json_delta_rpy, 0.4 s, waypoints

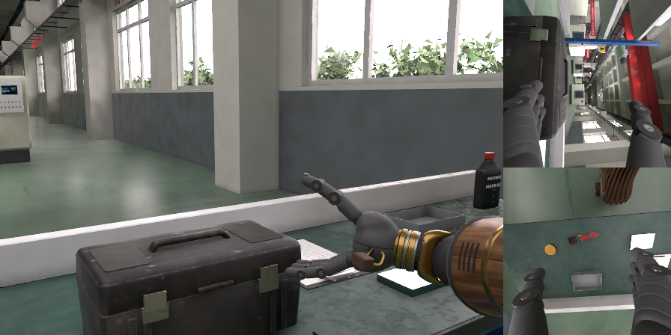R 436 -370 499, 0 0 -100, 0 100 0, 126, tips 0 -75 145, 23 74 147, 0 74 147, -23 74 147. L 393 482 255, 85 52 10, -5 -10 99, 126, tips 0 76 145, 23 -74 147, 0 -74 147, -23 -74 147. Camera -181 930 469, 85 -51 -16, -52 -86 -1

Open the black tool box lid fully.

{"right": {"position": {"x": -0.3, "y": -0.1, "z": 0.3}}, "left": {"position": {"x": 12.9, "y": 21.4, "z": -20.0}, "rotation": {"roll": 0.2, "pitch": -1.8, "yaw": -5.5}, "grip": 0.88, "thumb": {"thumb_x": 0.0, "thumb_y": -12.0, "thumb_z": 0.0}, "index": {"index_x": 0.0, "index_y": 12.0, "index_z": 0.0}, "middle": {"middle_x": 0.0, "middle_y": 12.0, "middle_z": 0.0}, "ring": {"ring_x": 0.0, "ring_y": 12.0, "ring_z": 0.0}}}
